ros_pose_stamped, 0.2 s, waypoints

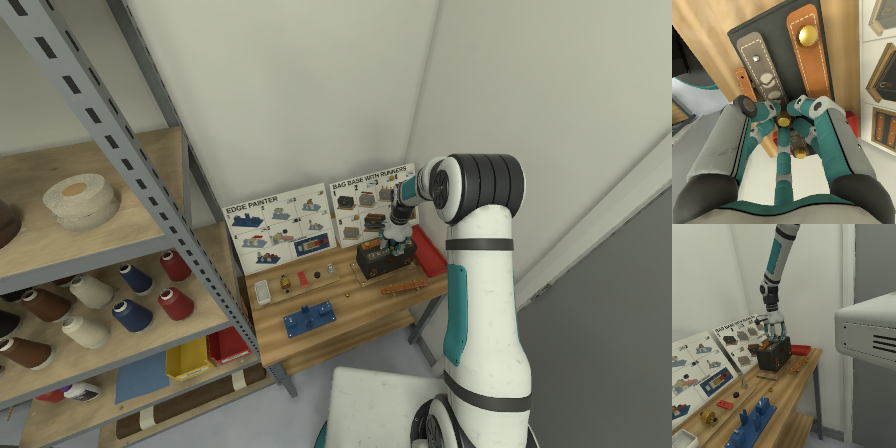R 630 60 167, 0 0 -100, 69 -73 0, 25, tips 0 -20 147, 19 -7 147, 12 16 146, -12 17 147, -20 -6 147. Base. Camera 22 196 953, 66 8 -75, 12 -99 0
pose: {position: {x: 0.6302, y: 0.0603, z: 0.1674}, orientation: {x: 0.929, y: 0.370, z: -0.003, w: 0.001}}
gripper: {position: 0.0249}
thumb: {thumb_x: 0.0000, thumb_y: -0.0203, thumb_z: 0.1468}
index: {index_x: 0.0194, index_y: -0.0067, index_z: 0.1469}
middle: {middle_x: 0.0119, middle_y: 0.0165, middle_z: 0.1462}
ring: {ring_x: -0.0123, ring_y: 0.0167, ring_z: 0.1469}
little: {little_x: -0.0195, little_y: -0.0060, little_z: 0.1468}
base: {forward: 0.0000, left: 0.0000, turn_left: 0.000}

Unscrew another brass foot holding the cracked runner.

pose: {position: {x: 0.6295, y: 0.0601, z: 0.1673}, orientation: {x: 0.988, y: 0.155, z: 0.001, w: 0.002}}
gripper: {position: 0.0244}
index: {index_x: 0.0192, index_y: -0.0067, index_z: 0.1469}
middle: {middle_x: 0.0117, middle_y: 0.0164, middle_z: 0.1462}
ring: {ring_x: -0.0121, ring_y: 0.0167, ring_z: 0.1470}
little: {little_x: -0.0197, little_y: -0.0060, little_z: 0.1469}
base: {forward: 0.0001, left: 0.0000, turn_left: 0.000}
